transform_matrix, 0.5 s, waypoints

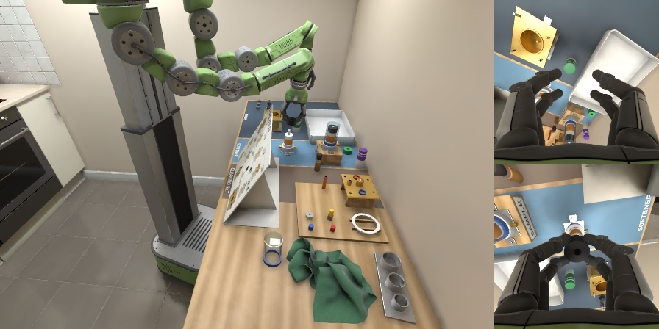R 480 214 174, -9 0 -100, -98 -19 9, 16, tips 19 -16 146, 18 17 146, -18 18 146, -18 -17 146. L 456 480 233, 0 -1 -100, 73 68 0, 45, tips 18 31 146, 18 -30 146, -18 -31 147, -18 32 146. Base. Camera 707 -812 683, -32 74 -59, 92 39 -2
right matrix: 0.192 -0.977 -0.091 0.480 -0.981 -0.193 0.000 0.214 -0.018 0.089 -0.996 0.174; gripper: 0.016; thumb: 0.019 -0.016 0.146; index: 0.018 0.017 0.146; middle: -0.018 0.018 0.146; ring: -0.018 -0.017 0.146
left matrix: -0.680 0.733 0.000 0.456 0.733 0.680 -0.006 0.480 -0.004 -0.004 -1.000 0.233; gripper: 0.045; thumb: 0.018 0.031 0.146; index: 0.018 -0.030 0.146; middle: -0.018 -0.031 0.147; ring: -0.018 0.032 0.146
base: 0.000 0.000 0.000

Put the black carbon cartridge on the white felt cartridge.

right matrix: 0.191 -0.977 -0.092 0.481 -0.981 -0.192 0.002 0.212 -0.019 0.089 -0.996 0.174; gripper: 0.002; thumb: 0.019 -0.006 0.142; index: 0.018 0.002 0.140; middle: -0.018 0.003 0.140; ring: -0.018 -0.002 0.140
left matrix: -0.680 0.733 -0.001 0.457 0.733 0.680 -0.005 0.478 -0.003 -0.004 -1.000 0.233; gripper: 0.046; index: 0.018 -0.031 0.146; ring: -0.018 0.031 0.146
base: -0.014 0.037 -0.025
